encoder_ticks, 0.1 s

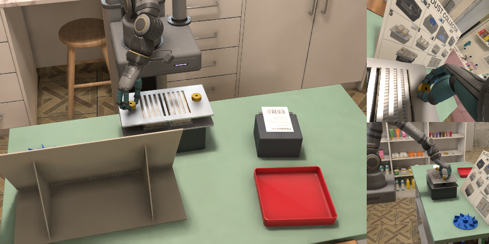R joints -11 10 -15 121 -47 31 83, 472 -91 920, -1 1 -100, 66 -76 -1, 20, tips 14 23 104, 20 54 105, 6 56 105. Torso joints 512. Base. Camera 1562 -179 1748, -75 16 -64, 21 98 0
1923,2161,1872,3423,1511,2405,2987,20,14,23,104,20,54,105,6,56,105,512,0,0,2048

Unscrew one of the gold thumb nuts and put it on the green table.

2054,2116,1926,3477,1699,2212,2523,5,15,46,96,19,46,102,5,45,101,512,0,0,2048
